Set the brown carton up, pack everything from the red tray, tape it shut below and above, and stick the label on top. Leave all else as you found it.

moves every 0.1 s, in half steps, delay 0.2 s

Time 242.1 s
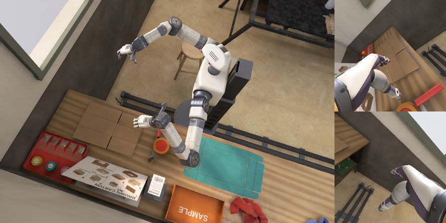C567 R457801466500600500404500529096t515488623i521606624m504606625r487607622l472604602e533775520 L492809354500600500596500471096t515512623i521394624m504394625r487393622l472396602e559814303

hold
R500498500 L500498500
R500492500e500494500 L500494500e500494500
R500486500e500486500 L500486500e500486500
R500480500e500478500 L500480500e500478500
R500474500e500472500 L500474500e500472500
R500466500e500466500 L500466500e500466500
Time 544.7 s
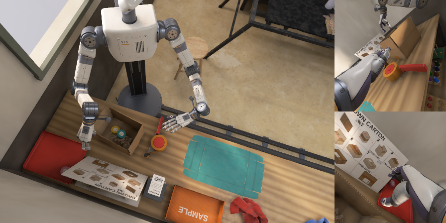C567 R410801319493599488469487406072t515503624i524590626m507590625r490540566l479540559e384800408 L539828360461590482582543538030t556396574i527356597m505347602r482355597l460377585e568805454

R403562433496528493500
R408570434496524495500
R414576437497520497500
R418584439497516500500
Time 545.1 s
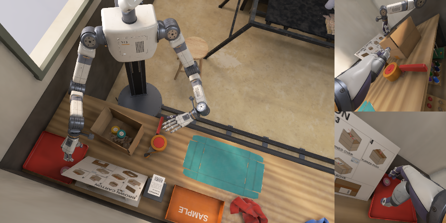C567 R389813304498599488448489415072t515503624i524590626m507590625r490540566l479540559e383798405 L539828360461591482582543538030t556396574i527356597m505347602r482355597l460377585e568805454

R422586440498510501500
R437578451498506501500
R454560465500504503500
R479536481
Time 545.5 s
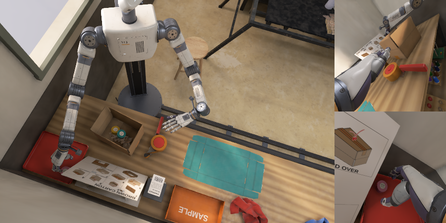C567 R371830291498599489440490421072t515503624i524590626m507590625r490540566l479540559e385793398 L539828360461591482582542538030t556396574i527356597m505347602r482355597l460377585e568805454

R493514492
hold
hold
hold
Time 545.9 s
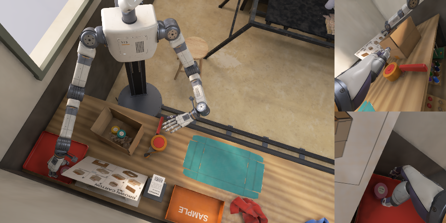C567 R367836287497599489439489421072t515503624i524590626m507590625r490540566l479540559e386792396 L539828360461591482582542538030t556396574i527356597m505347602r482355597l460377585e568805454

hold
hold
hold
hold
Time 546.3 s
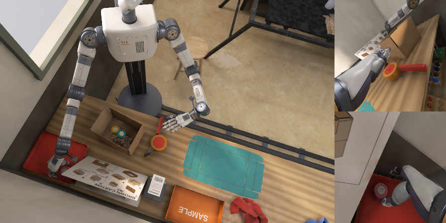C567 R367836287496599488439489421072t515503624i524590626m507590625r490540566l479540559e386792396 L539828360461591482582543538030t556396574i527356597m505347602r482355597l460377585e568805454

hold
R499512498
R499526496
R499542493
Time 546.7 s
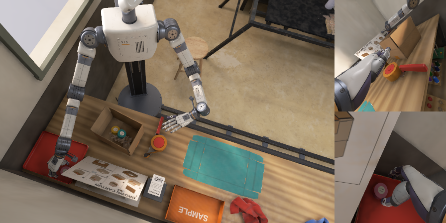C567 R367836287496599488439489421072t515503624i524590626m507590625r490540566l479540559e386792396 L539828360461591482582543538030t556396574i527356597m505347602r482355597l460377585e568805454

R499552493
R500550494
R500542497
R499528498498500501500
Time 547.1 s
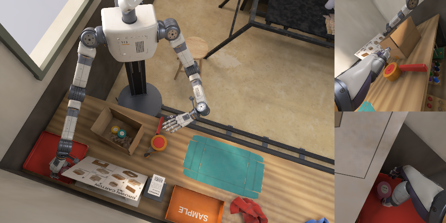C567 R367846286497599489439489421072t515503624i524590626m507590625r490540566l479540559e389791393 L539828360461591482582542538030t556396574i527356597m505347602r482355597l460377585e568805454

R500518500
R500510500
hold
hold
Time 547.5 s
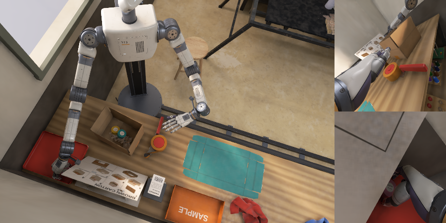C567 R367852286496599488439488421072t515503624i524590626m507590625r490540566l479540559e390790392 L539828360461591482582543538030t556396574i527356597m505347602r482355597l460377585e568805454

Rt500506500i500495500m500494500
Rt500512500i500489500m500488500
Rt500512500i500489500m500488500
Rt500503500i500499500m500499500
